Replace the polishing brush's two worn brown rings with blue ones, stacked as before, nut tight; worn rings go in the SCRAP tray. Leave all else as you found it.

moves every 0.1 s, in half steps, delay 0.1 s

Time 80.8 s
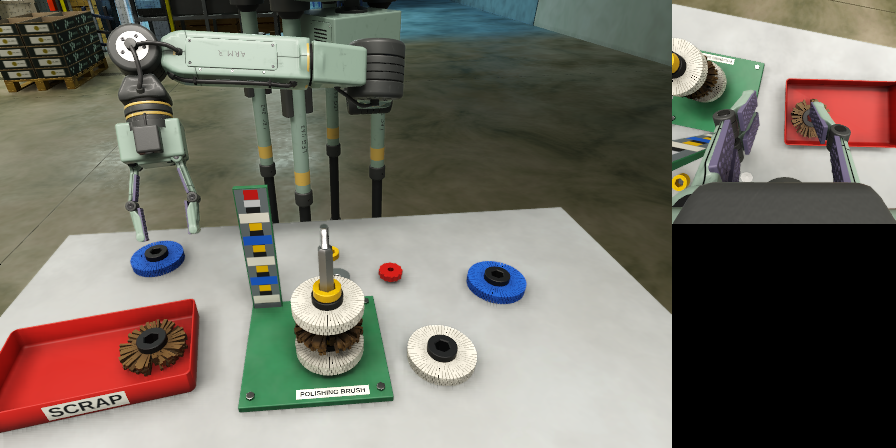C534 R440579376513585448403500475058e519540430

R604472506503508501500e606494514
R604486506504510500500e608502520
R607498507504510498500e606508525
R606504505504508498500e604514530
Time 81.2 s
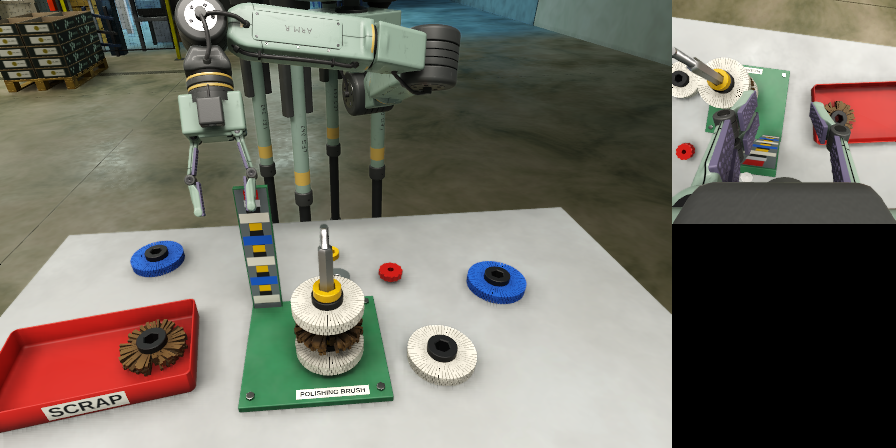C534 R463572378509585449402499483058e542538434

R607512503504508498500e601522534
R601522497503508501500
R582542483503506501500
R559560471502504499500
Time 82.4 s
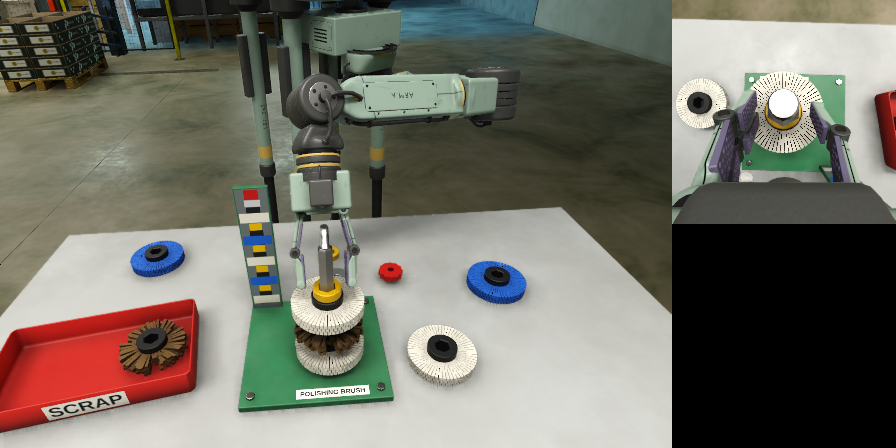C534 R495598366504587450400500492057e570555441

R500500500500500500460
R500500500500500500460
R500500500500500500490
R500500500500500500490
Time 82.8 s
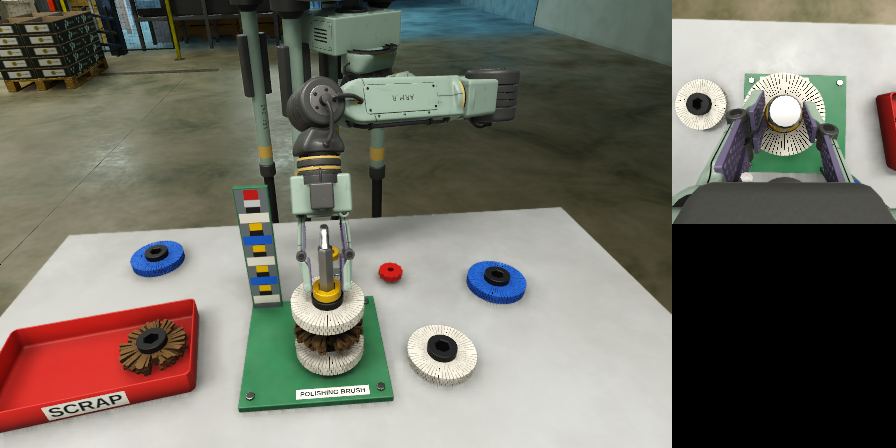C534 R495598366504587450400500492041e570555441

R500500500500500500490
hold
hold
R500488500
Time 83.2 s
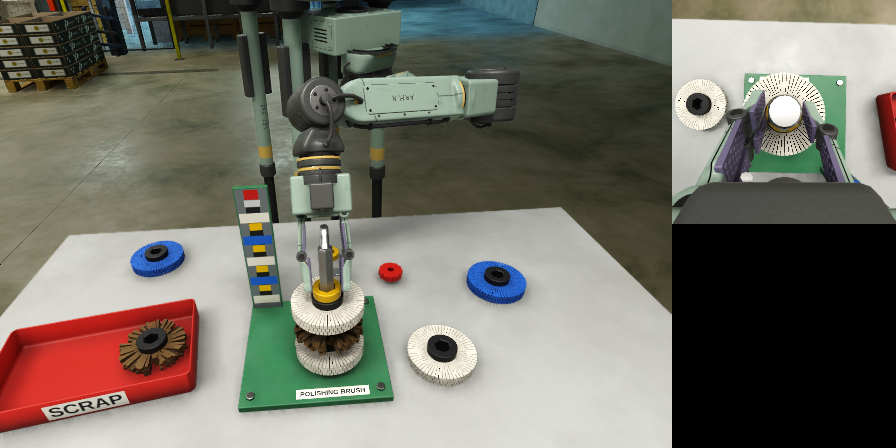C534 R495598366504587450400500492041e570555441

R500472500e496490500
R500450500e494482500
R500434500e489472500
R498424501e488464503
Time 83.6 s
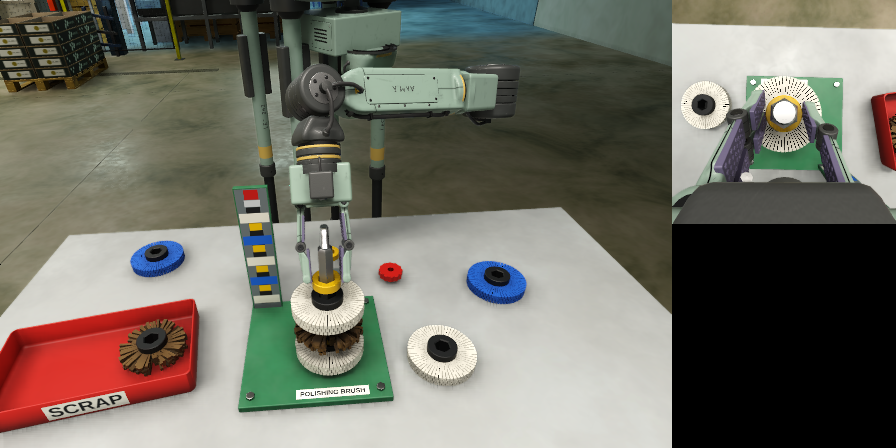C534 R495592366504587450400500492041e570553441

R498422501e486462504
R500422500e486464504
R500422500
R503424501
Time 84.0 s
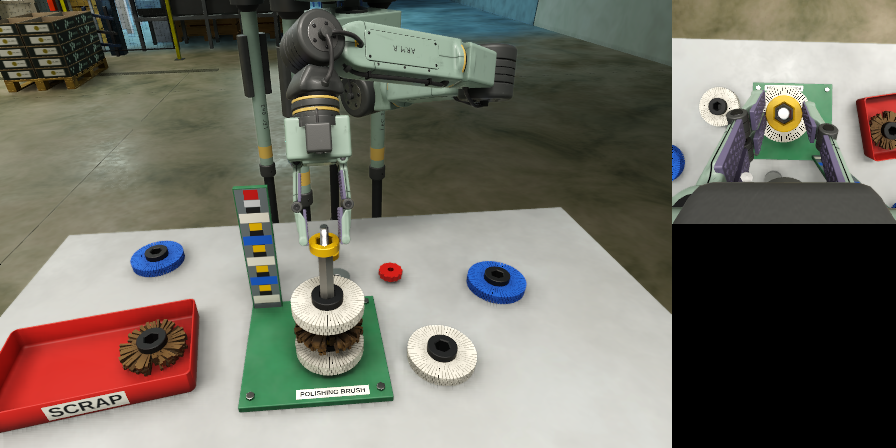C534 R495575366504587451400500492041e567545442

R506434504
R520458511
R537490521
R555522533
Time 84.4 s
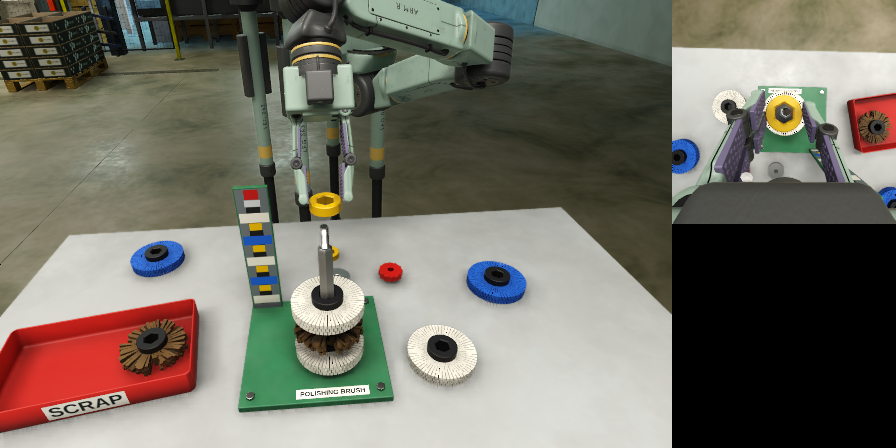C534 R496562367504587451400500492041e566539444

R566546539e573536539
R566564539500502500500e571548540
R561576537
R556584535
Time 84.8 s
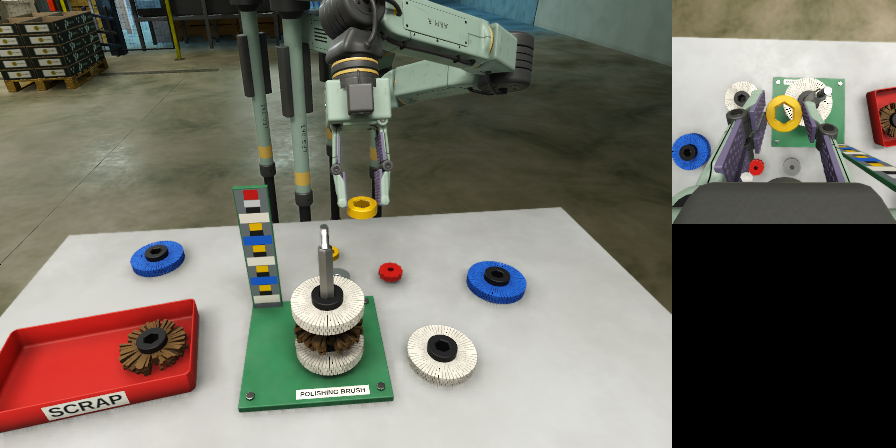C534 R510570375503586450400500493041e580545452

R553586534
R552588532
R552588532e549560549
R553588534502502499500
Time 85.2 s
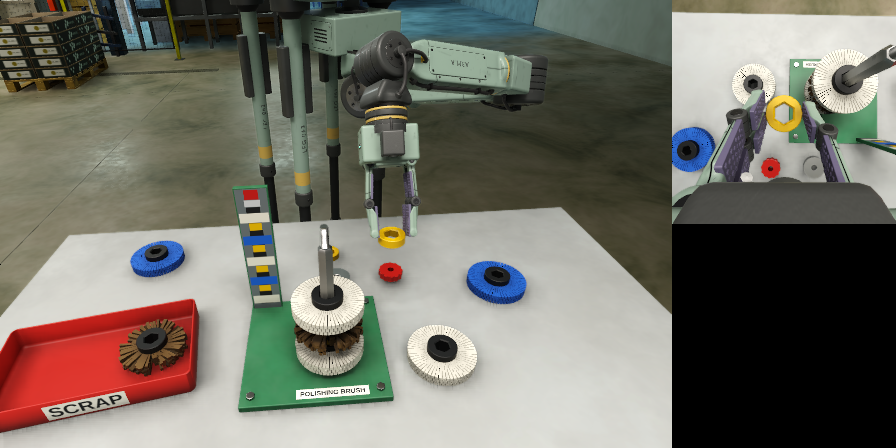C534 R521589383503586450400500493041e593556462

R552588532
R546588528
R536590524
R524590516
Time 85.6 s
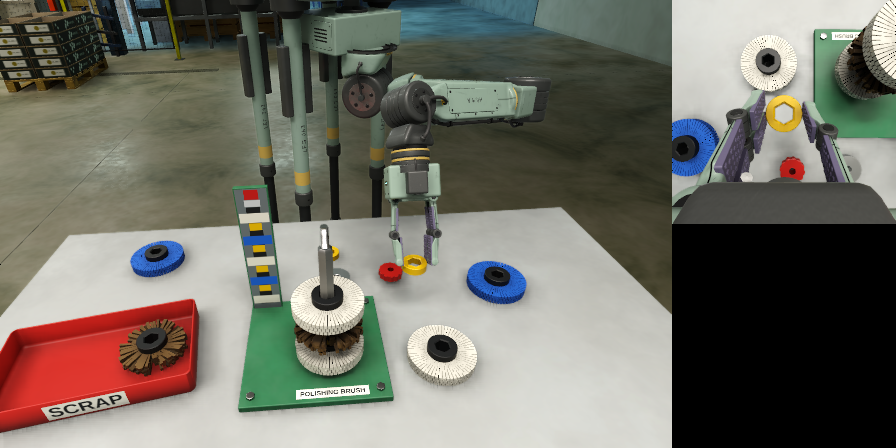C534 R532608390503587450400500494041e602569475

R515588511e511556526
R509576505500500500500
R503562501
R500538500
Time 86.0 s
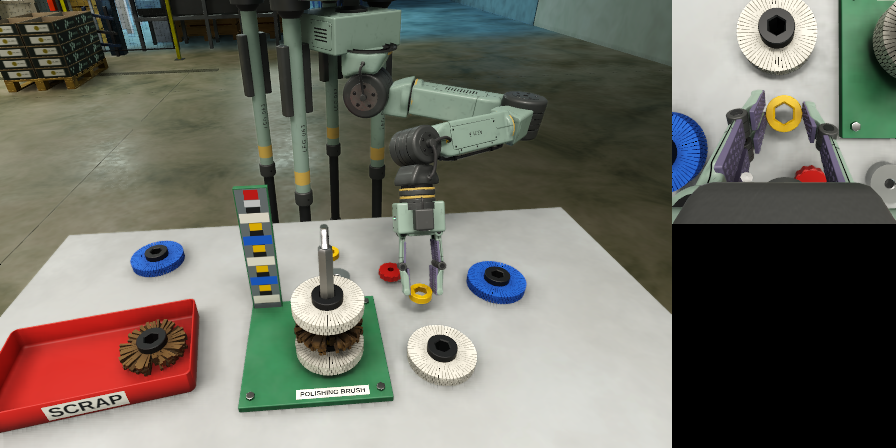C534 R536627392503587450400500494041e604580481

R500520500
R500510500
R500506500500500500517
hold
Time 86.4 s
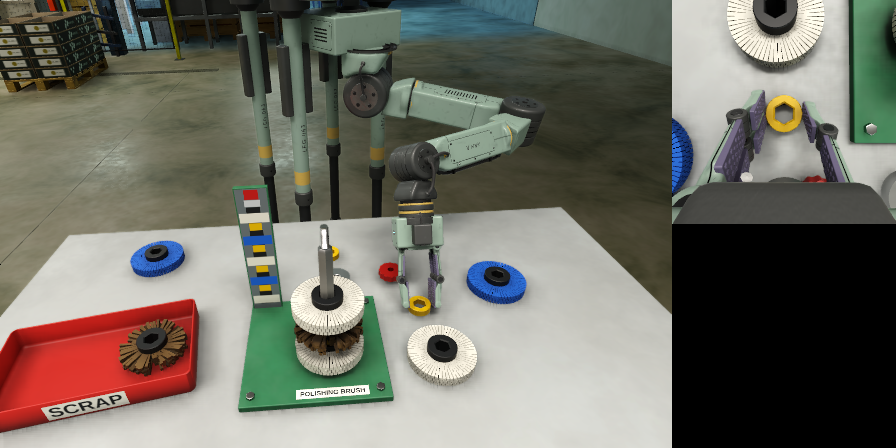C534 R536633392503587450400500494041e604582481

R501502502
hold
R500500500
hold
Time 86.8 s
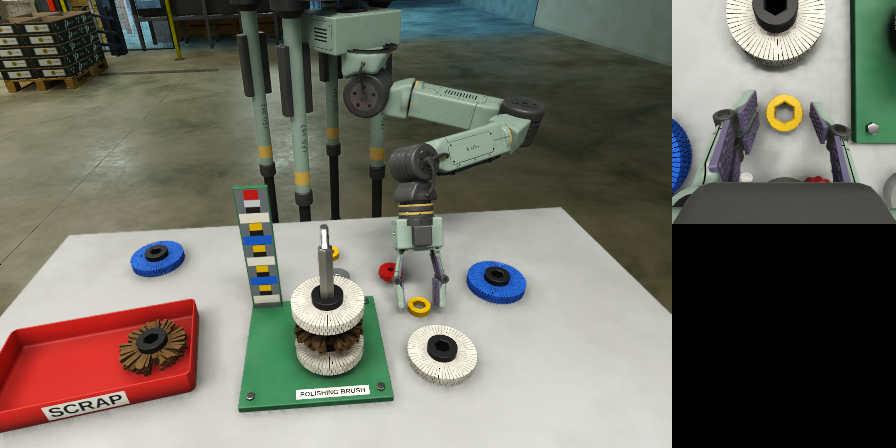C534 R536634393503587450400500494058e604583481

hold
R500490506
R500474515
R498450527
R495432535e507468512
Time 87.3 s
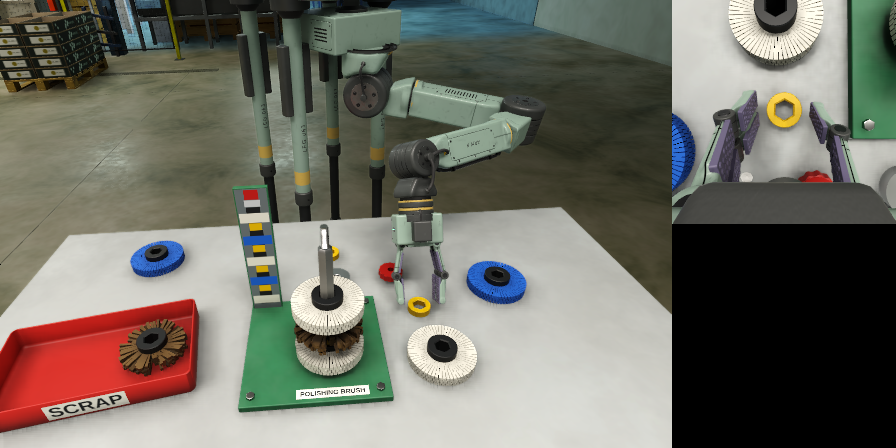C534 R536631394503587450400500494058e604581482

R480420530e504462498
R465414515500500500506e490454472
R446418490497502499500e477450445
R430424473e461448423
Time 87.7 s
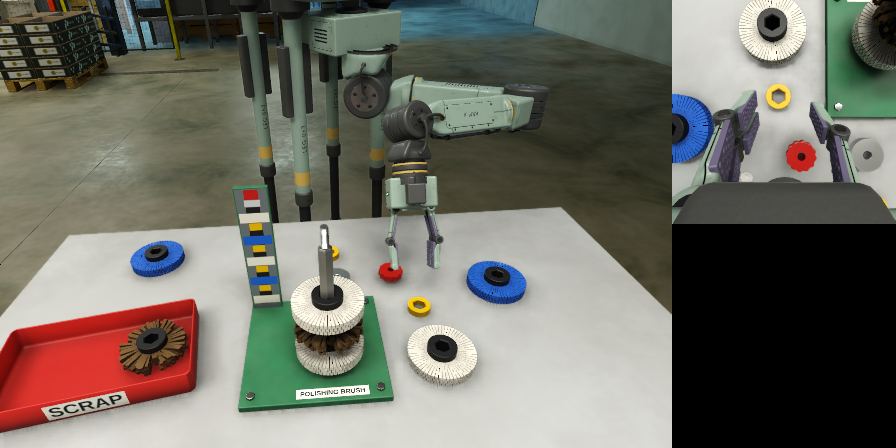C534 R532614400503586450400500494059e605573481

R424428464e451454414
R422426463498502501500
R424430464496502500500
R424430463
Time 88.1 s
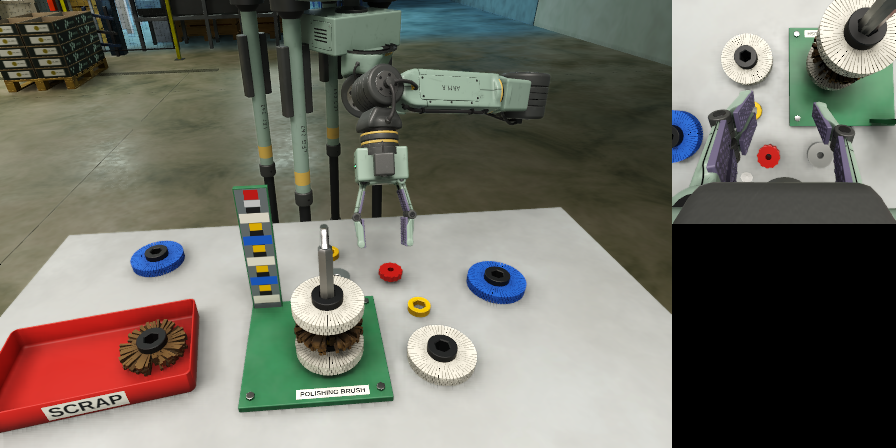C534 R517598393502586449400500495064e595562464

R427436459496502502500
R429448456496502502500
R442476449
R455512445e455506460
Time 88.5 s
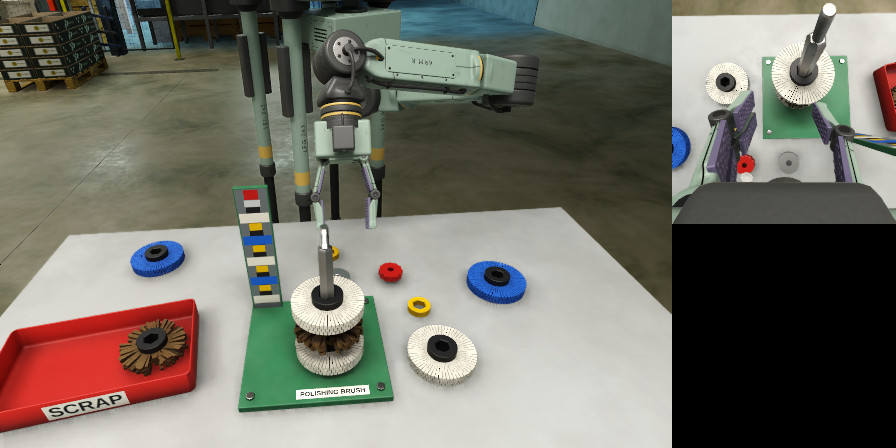C534 R501584384502585447400500496064e581552450

R477544445e472528470
R493564447e487540479
R501566456
R503558466497502499500
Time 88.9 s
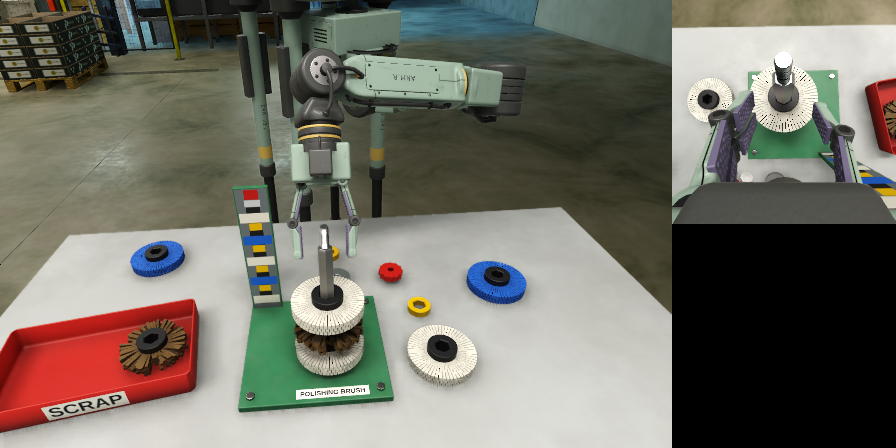C534 R494591372502585447400500496064e573555443

R503540477
R503522486498500501460
R500512494498500501460
R501506497500500500460
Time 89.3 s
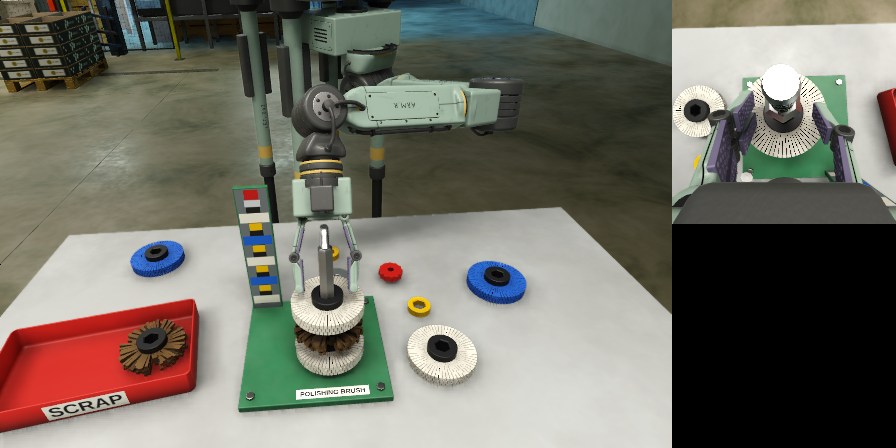C534 R495600366502584446400500497063e573560442

R500502500500500500460
R500500500500500500460
R500500500500500500490
R500500500500500500490
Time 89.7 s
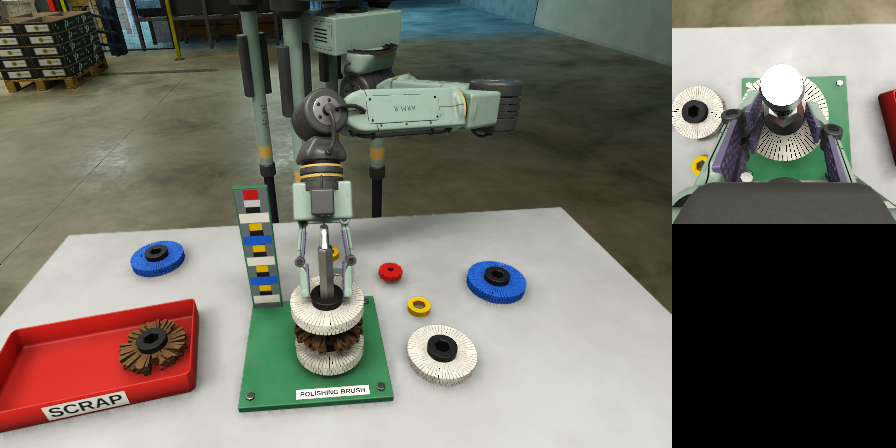C534 R495601366502584445400500497047e573560441

R500500500500500500490
hold
hold
R500488500
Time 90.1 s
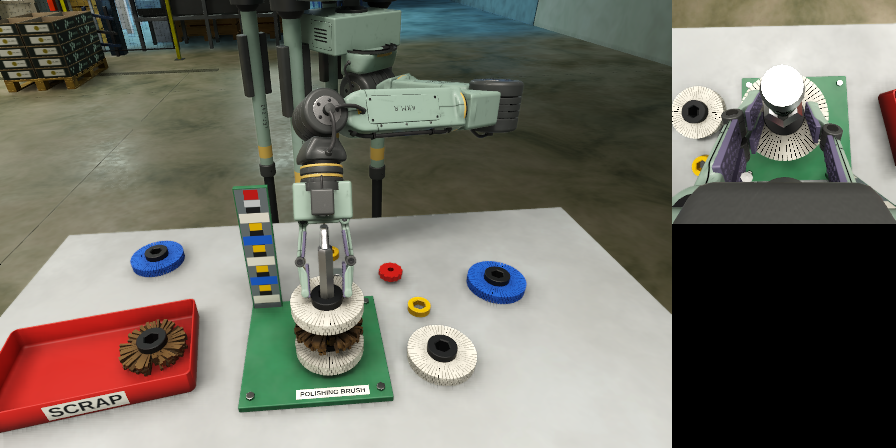C534 R495601366502584446400500497047e573560441

R500472500
R500450500
R500432500
R500424500
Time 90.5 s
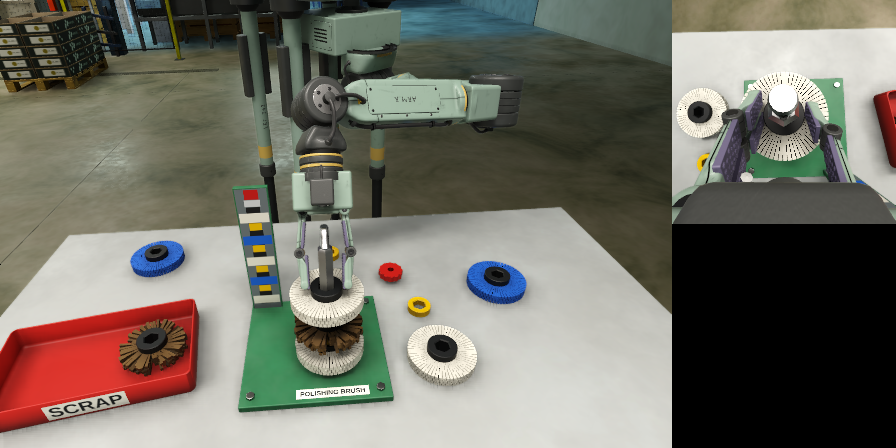C534 R495595366502584446400500497047e572557442

R500422500e490468502
R500422500
R500422500
R500422500
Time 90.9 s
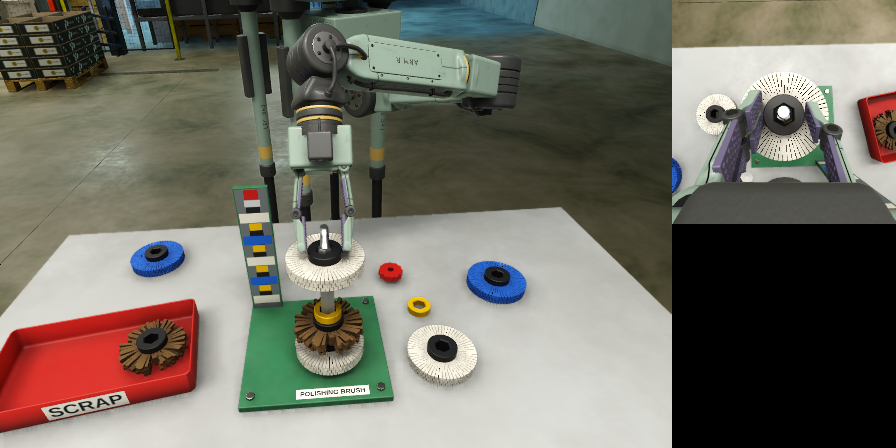C534 R495578366502584446400500497047e570549442

R500424500
R503424501
R512432502
R533454501e512488512
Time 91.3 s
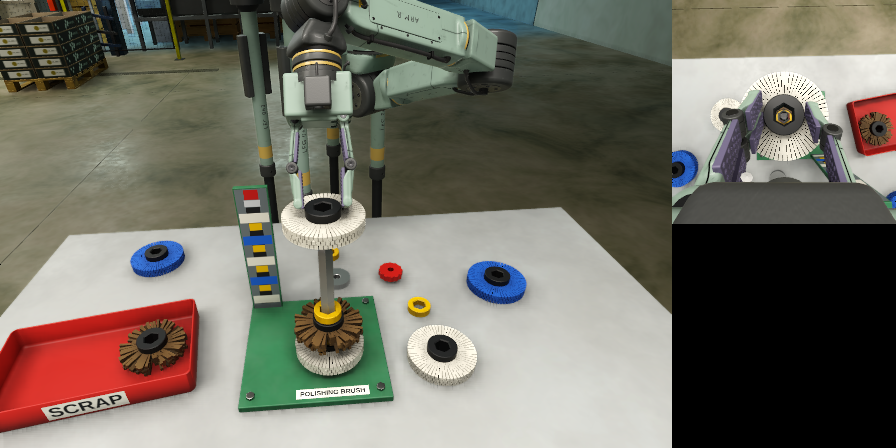C534 R495562366502584446400500497047e567540443

R560478503500498500500e534506520
R584502504
R599514504500498500500
R600530506500498500500
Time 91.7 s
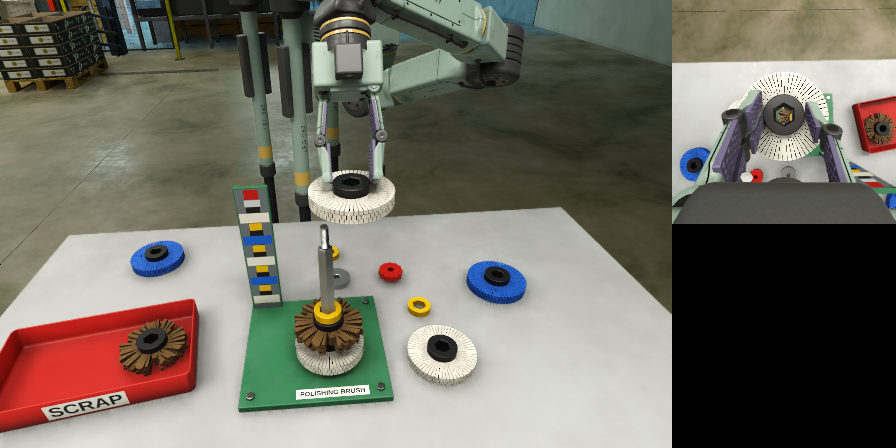C534 R507556367502584446400500496047e573540448

R596542507
R592554507500498500500
R584560504500498500500e551550539
R580568504e547556539
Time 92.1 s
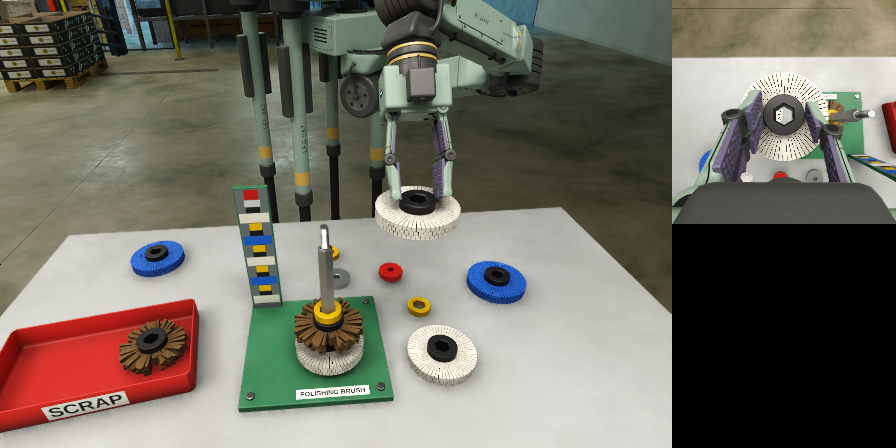C534 R528565368502584445400500495047e588548459

R576572505502498499500
R577574507
R576570505500498500500
R576572505500498500500
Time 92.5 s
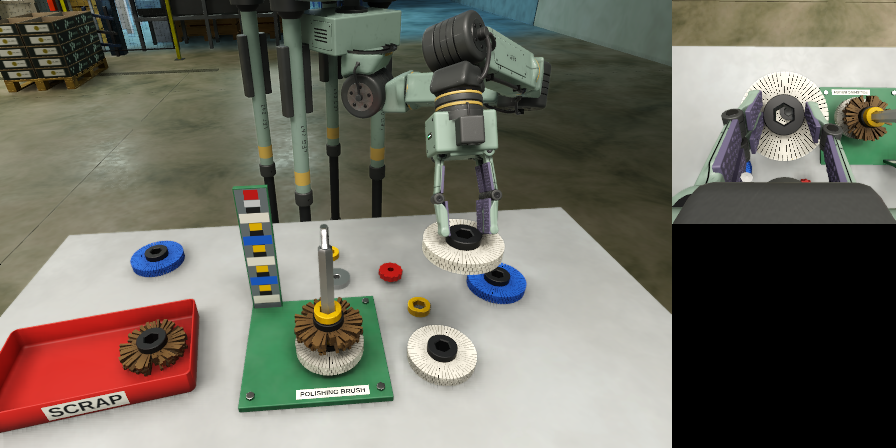C534 R545580370503584446400500494047e597560468

R576572505
R578572506500498500500e526554546
R576572505e519554544
R567576505499498498500e514550538
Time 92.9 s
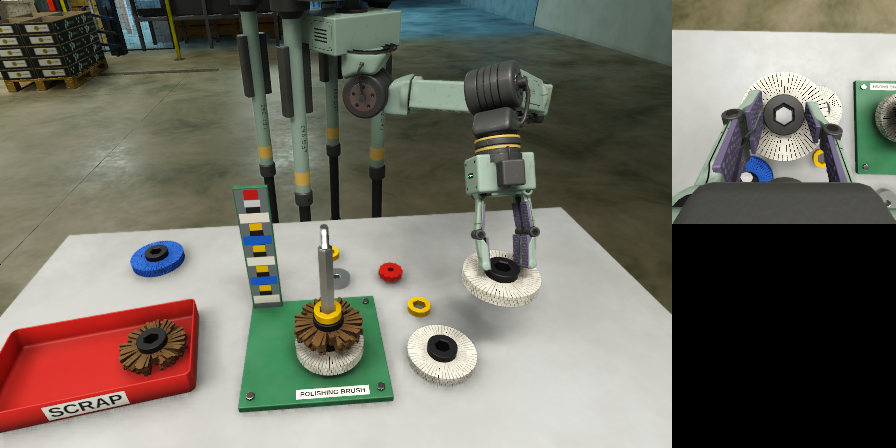C534 R562596371504584446400500493047e604572479

R556582505
R538586504500498500500
R524582501
R511574500
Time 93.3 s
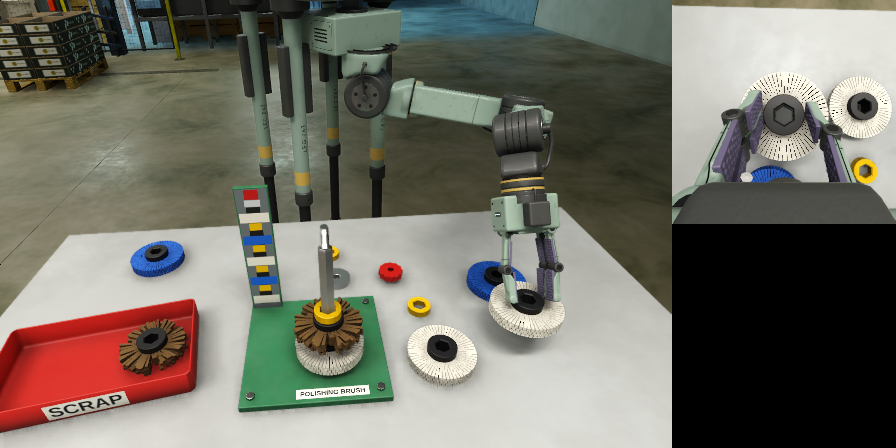C534 R574614372504584446400500492047e606583487

R504562500
R501538502e496528506
R499520503e497520503
R498510501e500504500
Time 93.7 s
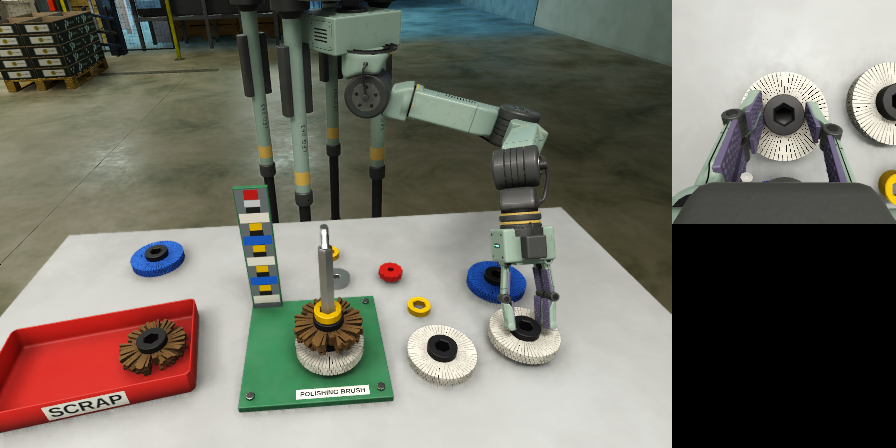C534 R576627372505584446400500491047e605590489

R498506501500500500516
hold
R500500500
hold
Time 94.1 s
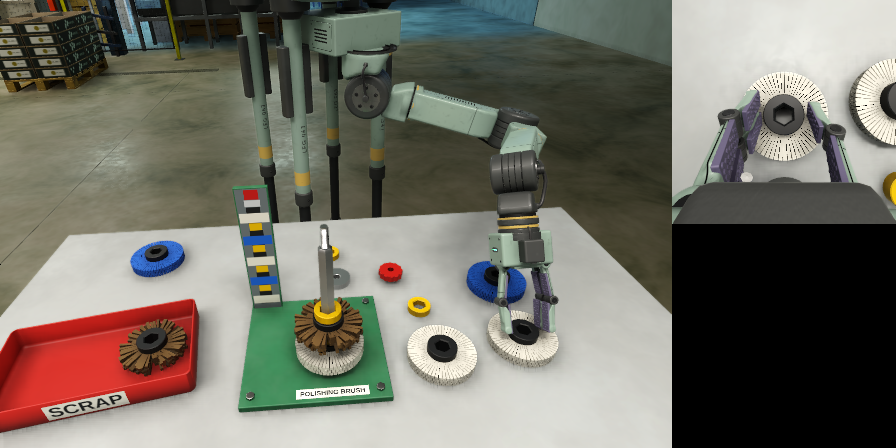C534 R576629372505584446400500491055e605590489

hold
hold
R499490507
R499474518
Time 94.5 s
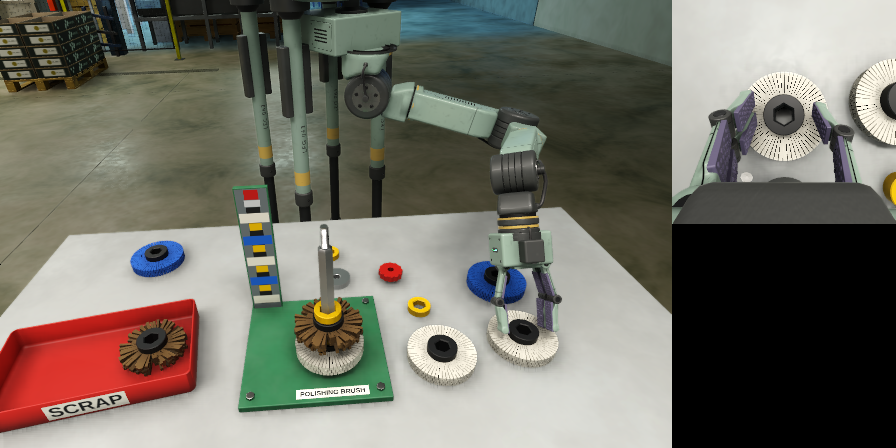C534 R576629372505584446400500491063e605590489

R498452531
R494432542e513470525
R471426540e506470510
R447430533503500501495
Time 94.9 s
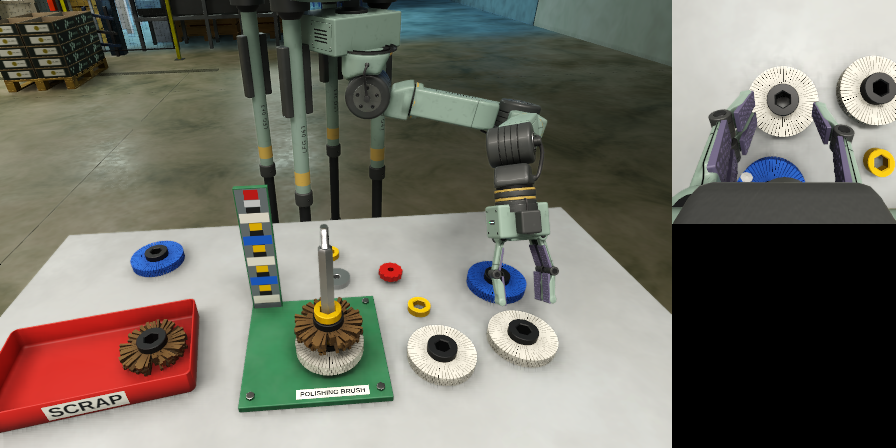C534 R574617379505584445400500491063e607586493

R420446516
R400458505
R393462497502502499500
R393464497504502498500
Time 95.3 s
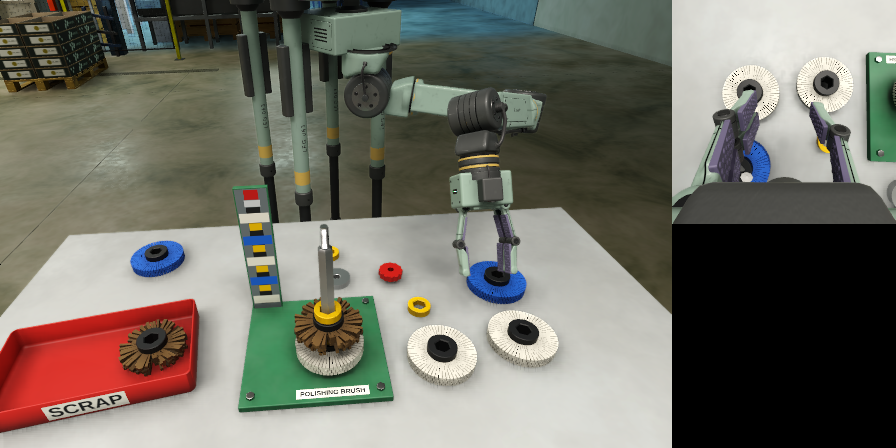C534 R556606382505584446400500491058e606578487

R393464497503500501500e464468420
R393462497503500501500
R395464498
R395464498503500501500
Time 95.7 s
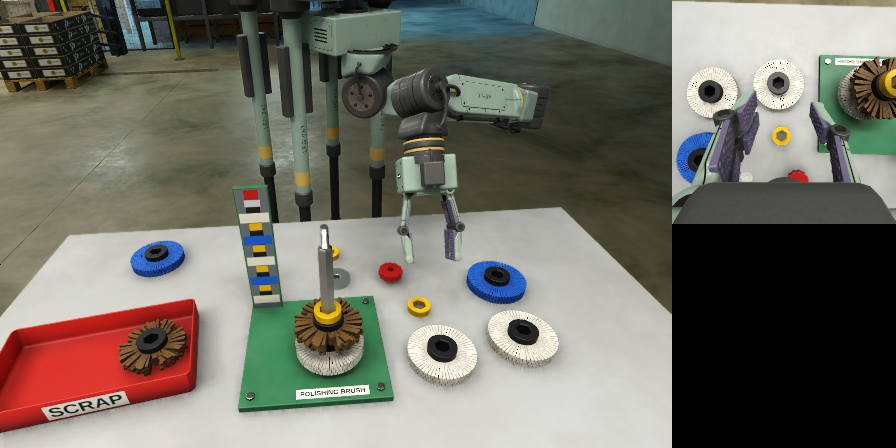C534 R533598381505585448400500492058e599570470

R393464497
R396466496e436466429
R394468496502502499500e427470429
R401476491
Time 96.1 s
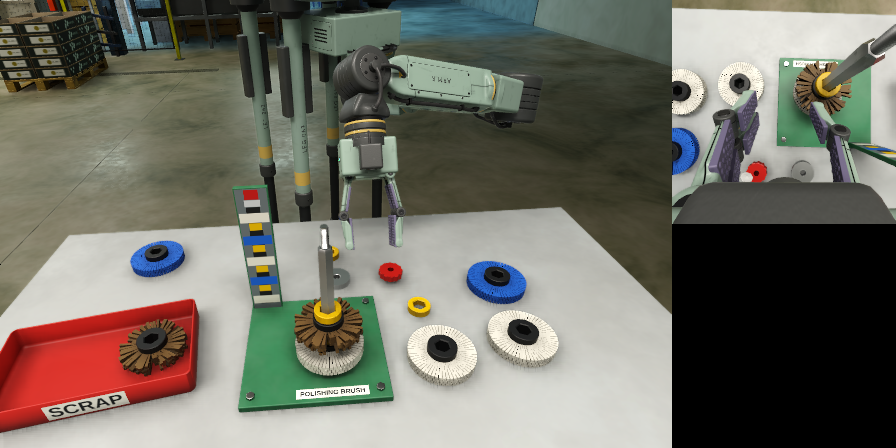C534 R510590381505586449400500491058e587561454

R420502479501500502500
R446534469501500502500
R474560459
R492572456
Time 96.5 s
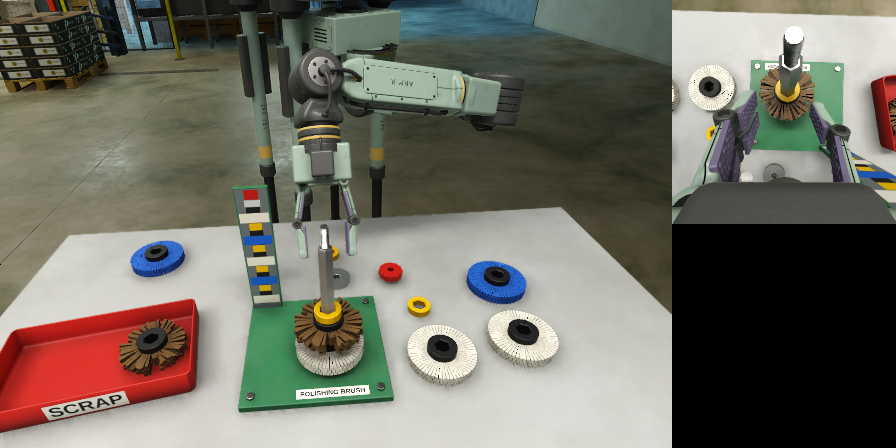C534 R494593375504587450400500492058e573558442

R501568461e500542494
R504558468e498536494
R505544476e496526495
R503524486500500500460
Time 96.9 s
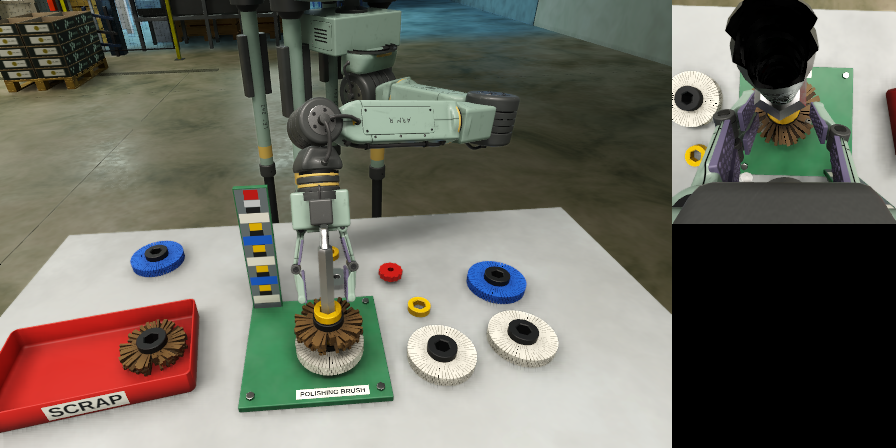C534 R494607367504587450400500492058e571566440

R502512495500500500460
R501506497500500500460
hold
hold
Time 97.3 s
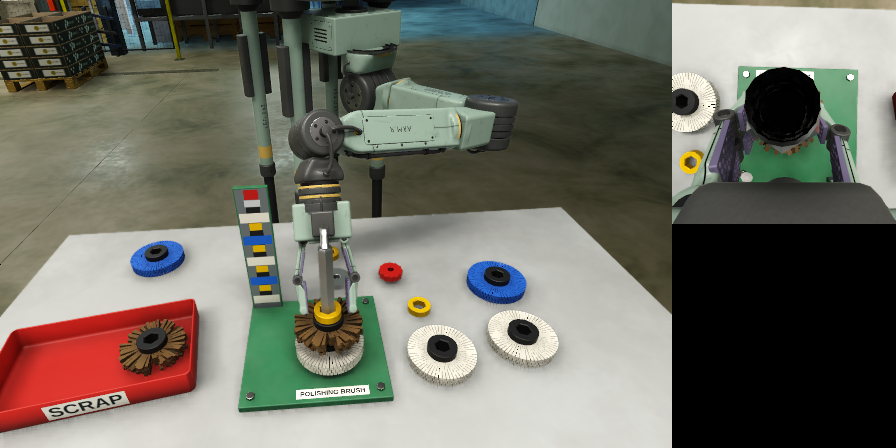C534 R495609366504587450400500491058e571568439

hold
R500500500500500500460
R500500500500500500460
R500500500500500500460
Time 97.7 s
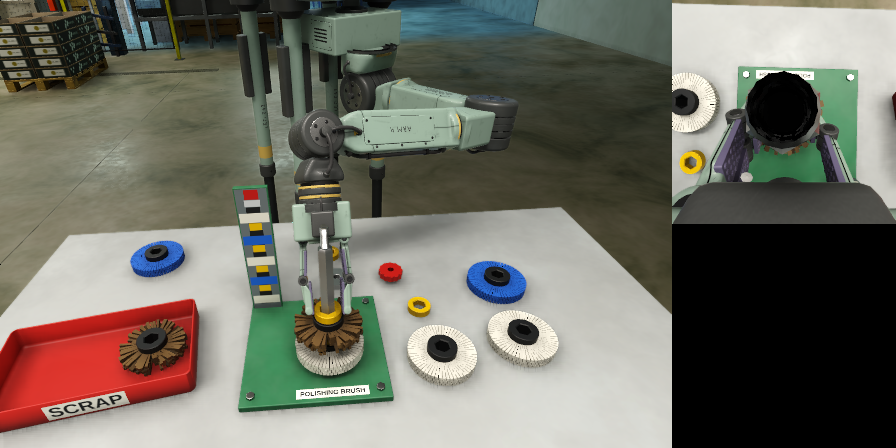C534 R495609366504587450400500492041e571568439

R500500500500500500490
R500500500500500500490
R500500500500500500490
R500498500
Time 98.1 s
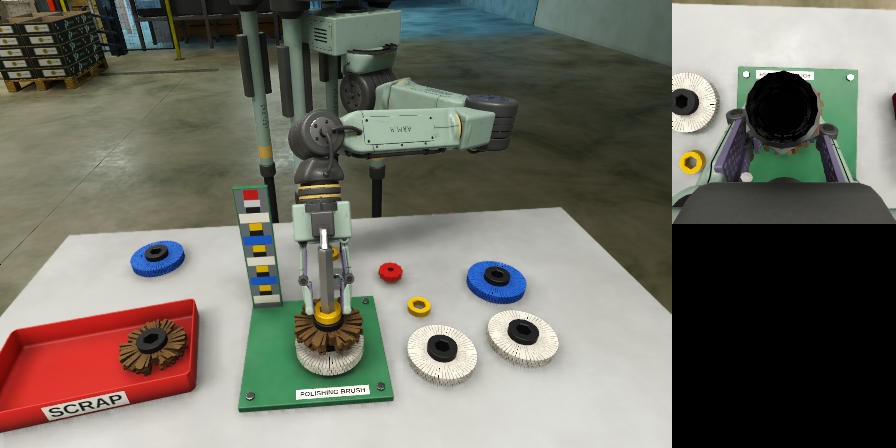C534 R495609366504587450400500492041e571568439

R500488500
R500472500
R500452500
R500434500
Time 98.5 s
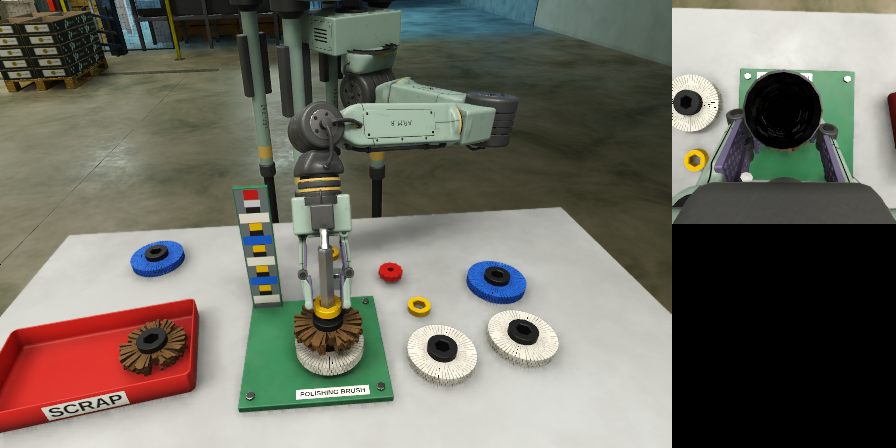C534 R495605366504587450400500492041e571566439

R498426501
R498422501e491466499
R500422500
R500424500
